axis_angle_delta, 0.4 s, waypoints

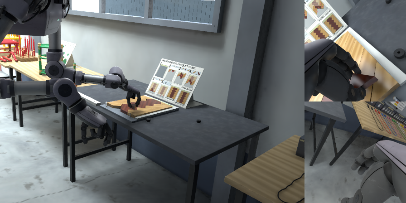R 291 -329 144, -1 0 -100, 100 0 -1, 56, tips 15 11 124, 24 82 125, 5 82 125, -11 40 66, -27 38 59. L 450 302 75, 6 3 -100, -87 -49 -7, 23, tips 15 -27 124, 22 -65 125, 5 -65 125, -12 -43 56, -28 -41 51. Base. Camera 380 -1286 613, 11 95 -30, 99 -9 7

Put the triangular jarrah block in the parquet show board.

right position: 0.2 -0.1 0.1; rotation: 0.18 -0.95 0.27 0.4; gripper: 5.5; thumb: 0.0 0.0 0.0; index: 0.0 0.0 0.0; middle: 0.0 -0.1 0.0; ring: 0.0 0.0 0.0; little: 0.0 0.0 0.0
left position: 0.2 -0.2 0.1; rotation: 0.50 -0.86 0.12 0.5; gripper: 0.8; thumb: 0.1 -1.2 -0.3; index: 0.0 0.7 -0.2; middle: 0.0 0.5 -0.2; ring: 0.0 0.0 0.0; little: 0.0 0.0 0.0
base: -6.4 0.3 7.6
